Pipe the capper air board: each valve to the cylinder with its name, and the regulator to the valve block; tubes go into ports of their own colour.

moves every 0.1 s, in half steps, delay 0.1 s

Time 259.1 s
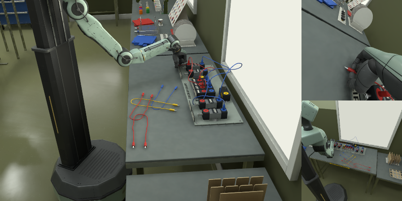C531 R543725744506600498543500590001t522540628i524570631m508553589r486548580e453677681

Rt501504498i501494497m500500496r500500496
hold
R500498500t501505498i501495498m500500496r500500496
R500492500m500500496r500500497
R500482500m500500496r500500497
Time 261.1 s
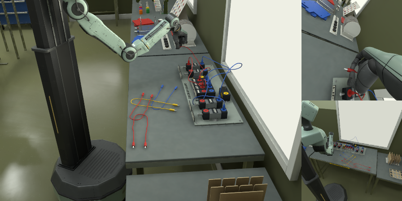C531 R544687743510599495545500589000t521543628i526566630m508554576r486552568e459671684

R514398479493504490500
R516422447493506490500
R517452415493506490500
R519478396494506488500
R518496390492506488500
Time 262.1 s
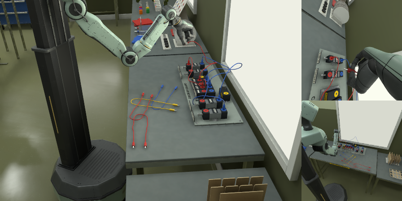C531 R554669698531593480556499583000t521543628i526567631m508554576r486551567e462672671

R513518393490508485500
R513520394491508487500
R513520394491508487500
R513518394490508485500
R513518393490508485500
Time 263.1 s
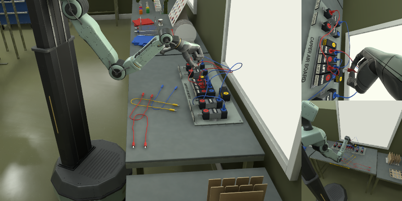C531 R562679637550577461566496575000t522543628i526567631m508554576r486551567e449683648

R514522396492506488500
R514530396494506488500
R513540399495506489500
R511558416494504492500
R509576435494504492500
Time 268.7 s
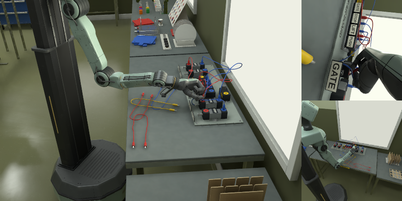C531 R564711604565549442570490571000t508549625i526562630m508554576r486551567e428691645

hold
hold
hold
R503490501
R502480499
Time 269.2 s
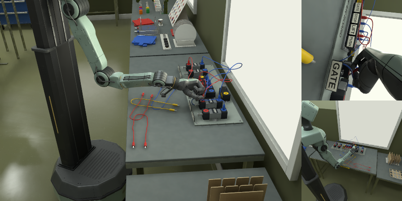C531 R564711604565549442570490571000t508549625i526562630m508554576r486551567e428691645

R502472499
R502472499
R500482500
hold
hold
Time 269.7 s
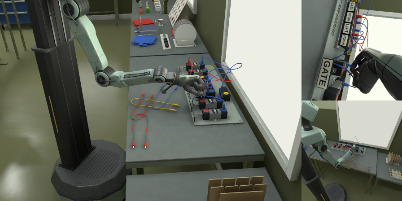C531 R565705604565549442570490571000t508549625i526562630m508554576r486551567e429691644

hold
R500474500
R495444503
R477420512506502504500
R454412524515506508500
R434422538520506512500
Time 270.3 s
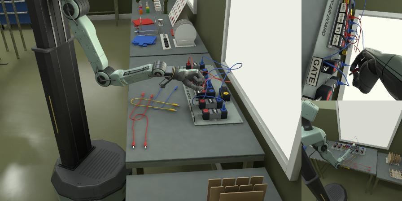C531 R561692606564552443571489570000t508549625i526562630m508554576r486551567e429691645

R425440552522506516500
R427462569524508517500
R430480583527510518500
R435492589530510519500
R440500594531510520500
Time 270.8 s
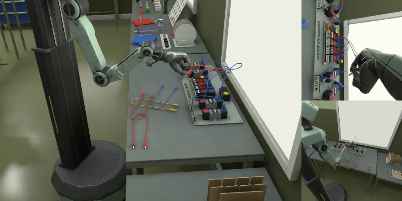C531 R543681622553570451577485562000t508549625i526562630m508554576r486551567e425692648

R445508595531508522500t518524487i505476481
R448514596533508521500
R450516595534510523500
R450518595534510523500t519525487i505477481
R452524594534510523500
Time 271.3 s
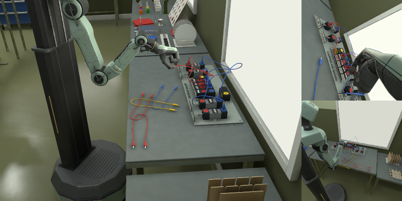C531 R527684648534590471585484550000t505551624i527551626m508554576r486551567e421694653

R452530596534510523500t513515492i501495498
R454532595533508521500i501496499
R464528575529506517500t508490507i496519513m500499505r500499505
R482514536m500499508r500498508
Rm500499509r500498509
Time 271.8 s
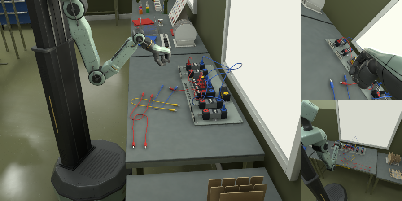C531 R514691674515599497592487538000t514561623i528545621m508553577r486551568e415695657

Rm500500507r500499506
R500500500500500500500m500500505r500499504
Rt508492504i498514508
Rt507492504m500500503r500500502
Rt507491504i499515508
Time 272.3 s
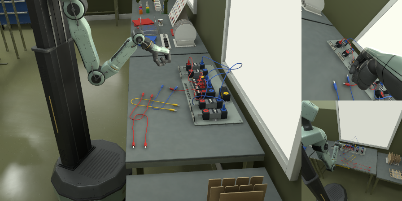C531 R513692675514599499592487538000t514558625i528549623m508552587r487548578e414695657

Rt506491504r500500501
Ri500514507
Rt505490503i501514507
Ri501514507
Rt504490503i502513507
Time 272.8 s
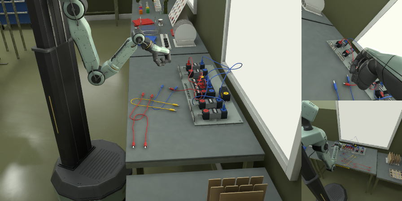C531 R513692675514599499592487538000t514557625i527552624m508552589r487548580e414695657

Ri502513507
Rt503490503i502514507
Ri503514507
Rt502490503
Rt502498500i502503502m500500499r500500499
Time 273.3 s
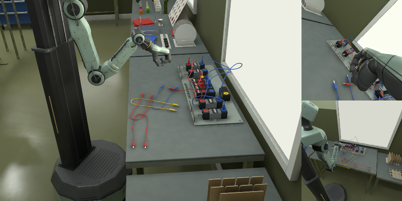C531 R513692675514599499592487538000t516550627i529562628m508552589r487548580e414695657

R507506492t501500500i500499500m500500498
R519520477t502495500i498503500m500500499
R533532463503492505500t502488501i496511500m500500501r500500501
R540540455507474514500t502486502i496513501
R543542451513462520500t502491501
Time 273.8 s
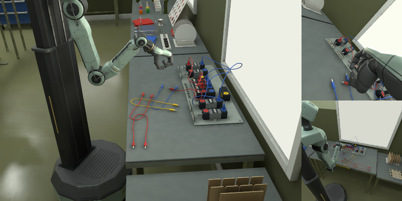C531 R517696671512599500591489540000t519542628i529570630m508552588r487548579e416695656

R538536456515460521500i498504500
R532528466515462521500
R527526470513462520500t501500500i499500500
R525526474512466519500i499499500
R524526477511470517500t501501500
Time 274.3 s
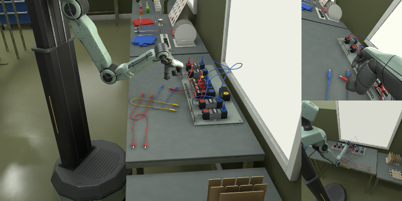C531 R526706660490599513571498570013t521533629i525579631m508552589r487549580e438688647

R523526479508472516500t501501500i499499500
R520534490506478512500
R516544505505484509500
R511538512502492504500
R507524510
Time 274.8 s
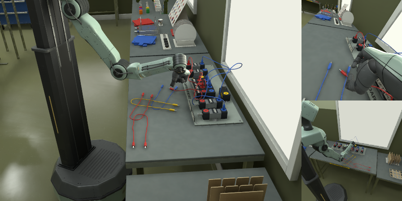C531 R531715657472595517553500585012t522534629i524578631m508552589r487549580e453679641

R501512506
hold
R500500500
hold
hold
R479520511500498500500
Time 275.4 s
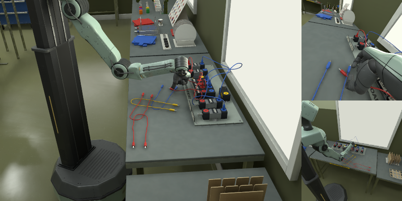C531 R532718659472595517552500585012t522534629i524578631m508552589r487549580e454679642

R462540522500496500500
R469544518
R487536509
R496522502
R500506500
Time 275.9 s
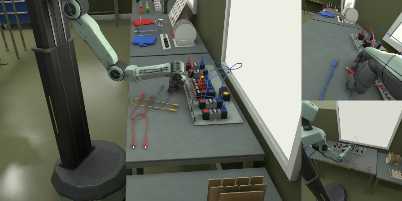C531 R526727662472595516550500586011t522534628i524578630m508552589r487549580e448683644

Rt500502500i500496500
Rt499504500i500495500
Ri500495500
Ri500495500
Rt500502500i501495500
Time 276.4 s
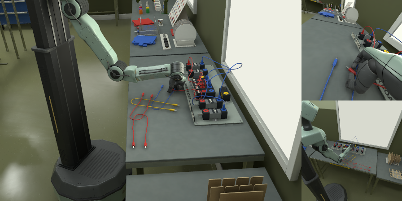C531 R526727662472595516550500586006t523537628i524573630m508552589r487549580e447683644

Rt500502501
Rt500498500i500501500
Rt499500500i500499499m500500499r500500499
Rt500502499i500497498m500500497r500500497
Rt500504499i501495498m500500496r500500496
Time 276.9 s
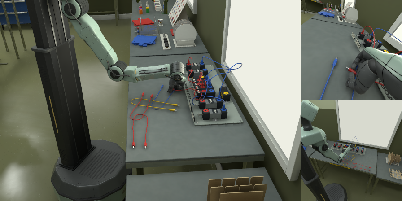C531 R526727662472595516550500586003t523539628i525570630m508552589r487549580e447683644

R500498500m500500496
R502490499t500505499i501496499m500500496r500500497
R507480496t500504499m500500496r500500497
R512474492t501502500i500498500m500500496r500500497
R517472489t501501500i500499500m500500496r500501497
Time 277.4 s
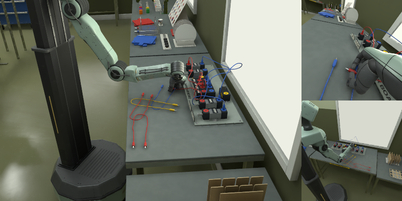C531 R526725662472595516550500586000t522540628i525567630m508552583r487549574e448682644

R522472486m500501498
R520478490r500501499
Rt501503499i500497499m500500501
R500498500
hold
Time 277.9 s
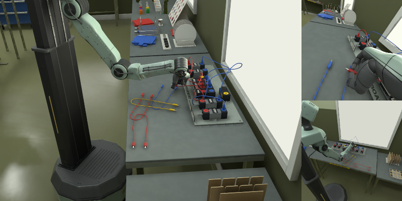C531 R530720659472595516550500586001t522540628i525568630m508553580r487550571e453679642

hold
R502484481t501505499i501495498
R502464461499500498500t501507498i501493497m500501499r500501499
R504444442495502489500t501507497m500501497r500501498
R502434429488506481500t501508497i501492496r500501497
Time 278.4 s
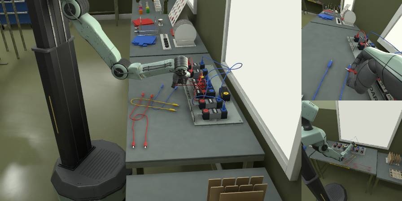C531 R531716655473595516551500586000t522541628i525567631m508553580r487550571e454678640

R502430425483508475500m500500498
R507430425477508469500t502510496i502491495m500500498r500501498
R514434426474510466500t502511495i502489494
R523442426472512463500t503513494i503488493
R537452427471510461500t503514493i503487492
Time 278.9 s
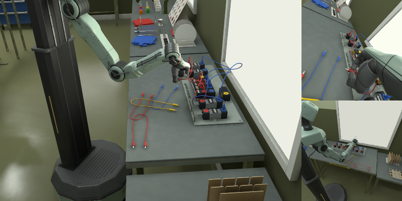C531 R535695632503600497558501581000t522542628i525566630m508554576r487552568e450680634

R549460428470510459500t503515492i502486491
R560472433470512459500i499486491
R570486439470512459500t504515493
R578500442472512458500i502486492
R578514447473510460500
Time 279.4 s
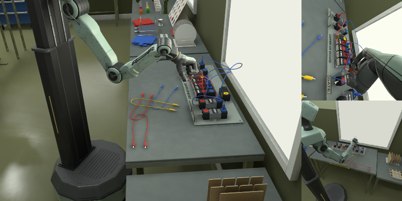C531 R550687613535589471566498575000t521542628i526566630m508554576r487552567e448681634

R563542457475510464500
R547568469477508469500
R526574485485506479500
R508564498491502487500
R501548502496500493500
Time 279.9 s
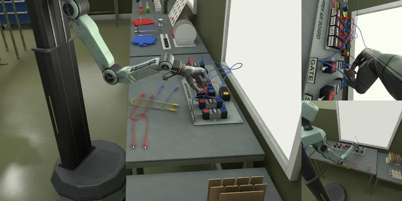C531 R566698602554568451571493570000t522542628i525566630m508554576r487552567e441685638

R499532503t504514493i503487492
R499516503t502510496i502490495m500501499r500500499
Rt501507498i501493497
hold
Ri502492496
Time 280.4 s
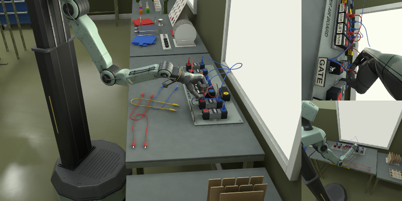C531 R566705602556566450571492570000t521542628i525566631m508554575r487552567e438687639

Rt502508497m500500501
hold
hold
hold
R504508503
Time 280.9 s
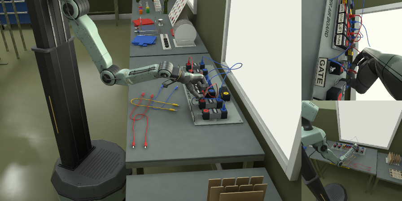C531 R566705602556566450571492570000t521542628i526566631m508555576r487552567e438687639

R506516504501500502500t502507497r500500501
R505518504i501493496
R501514502t501506498i500493497
R496510502t502506498
R496504502
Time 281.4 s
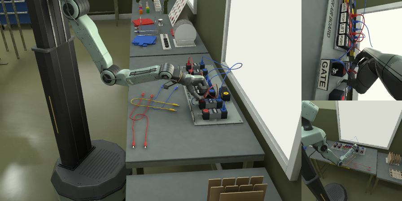C531 R567708603556567451571493570000t521542628i525566631m508555576r487552567e438687640

R496502505t502507497
R495504507t502508497i502491495
R493504508t502509496
R492502506t503510496i502489494
Rt503511495i502489493
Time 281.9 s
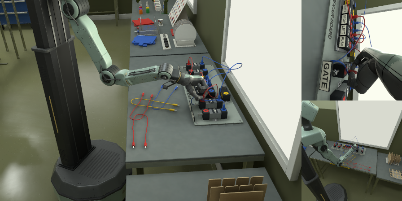C531 R566709604556566450571493570000t520542629i525566632m508555576r487552567e437687640

Rt503512495i502488493
hold
hold
hold
R497504504
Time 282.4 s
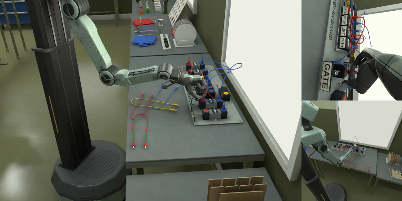C531 R565709604556566450571493570000t520542629i524566632m508555576r487552567e436688641

hold
R497506504
R496508502
hold
hold
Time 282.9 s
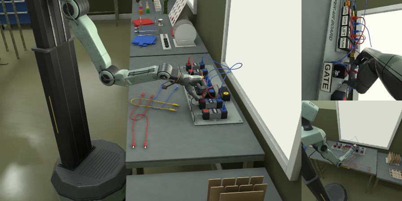C531 R565709605556566450571492570000t520542629i524566632m508555576r487552567e436688641

hold
Rt505517491i504483489
R496506502t505519490i504481488
R496508502
R496512502i504481487
R496514502
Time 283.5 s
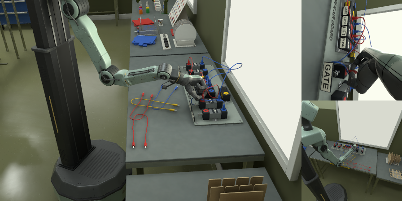C531 R565709605556566450571492570000t520543629i525567632m508555576r487552567e436688641

Ri504480487
hold
hold
R496510497509500495500
R498510496513500491500
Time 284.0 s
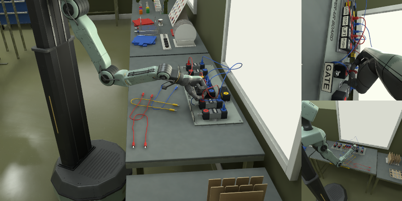C531 R565709605556566450571492570000t519543629i525567632m508555576r487552568e435688641

R498512496510500493500
hold
hold
hold
hold
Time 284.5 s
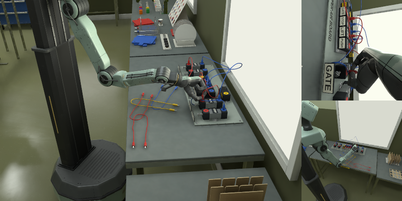C531 R564709604560566455570484569000t519543628i524567632m508555576r487552568e434688640

R501514502t507526484i506474480
R501516502t507528483i507472479
R501520502t507528482i507472478
R501520502
R501520502
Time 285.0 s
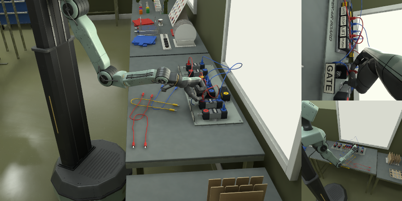C531 R565710604560566455570484569000t519543628i524567632m508555576r487552568e434688641

hold
hold
R502522504
R502526504
R500530504
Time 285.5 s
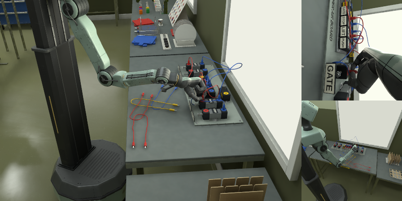C531 R565710604560566455570484569000t518543628i524567632m508555576r487552568e434688641

R500536504
R502542504
R500546504
R500540504
R500538504
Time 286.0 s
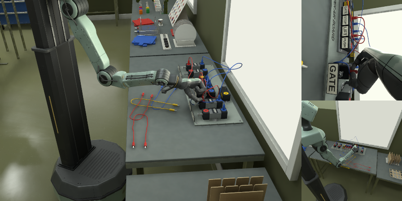C531 R565712604561565454570483569000t517543628i524567632m508555576r487552568e434689641

R500524504
R500512504
R500510504
R500510504
hold
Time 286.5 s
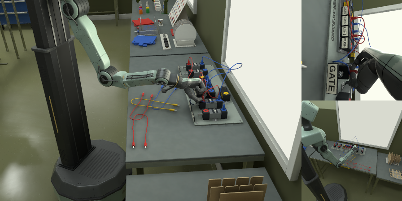C531 R565712604560566455570484569000t517543628i524567632m508555576r487552568e434689641

hold
R500506504
R500504504
R500502504t508521488i505479485m500499503r500499502
Rt506507496i501495494m500498509r500499506
Rt505497500i499506498m500500509r500497510
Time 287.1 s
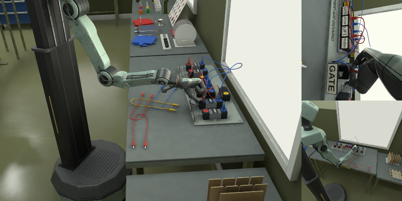C531 R565712604560566455570484569000t517543628i524566632m508554576r487552568e434689641

Rt505495500i499508498m499499510r500498510
Rt505495501i499508500r500499508
R501504502t505496501i500504500r500500506
Rt505496501i500501500m500500501r500500501
R500502500497500499500i500499500
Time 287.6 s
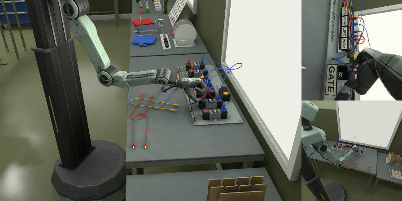C531 R565712605560566455570484569005t521539628i524575630m507552589r487549582e434689641

R505484497479502495500r500500498
R508466494465504489500t504498502
R504470495474504489500t501500501
R502488499t498501500i500499500
Rt497505499i500495500
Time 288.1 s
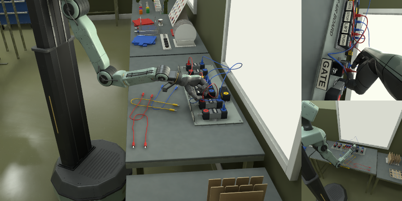C531 R566706603562554443571492570008t525536629i524575630m508552589r487549580e432690643

hold
R500500500t499504500i501495500
Ri501495500
Rt500502500i501495500
Rt500503500i500495500
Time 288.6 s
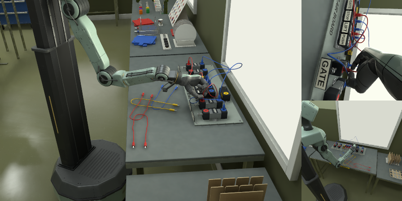C531 R566706603562553443571492570000t522541629i525568631m508552589r487549580e432690643

Rt500504500i500495500
Rt500503498i500496498r500500499
Rt502513493i503487492m500500497r500500497
Rt503522487i505479486m500500496r500500496
Rt504526484i506477483m500500496
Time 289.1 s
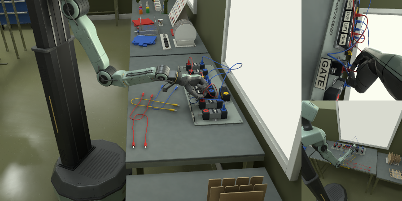C531 R566706603562553443571492570000t522544628i525563630m508552588r487549578e432690643

Rm500500496r500500497
R497506499t505527482i506476482m500500496r500500497
R496510500503500496500m500500496r500500497
R496518500504500495500m500500496r500500497
R496528502505498497500m500500496r500501497
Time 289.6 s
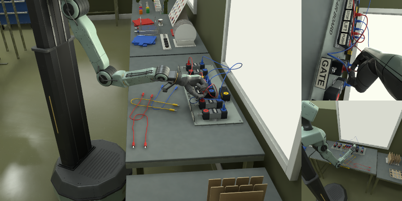C531 R566706603563552443571490570000t522546628i525563630m508552581r487549573e431690643

R496538502505498497500
R496546502506500499500m500501497r500501497
R496548500
R496544500
R496530502496498509500t507525484m500501499r500501498
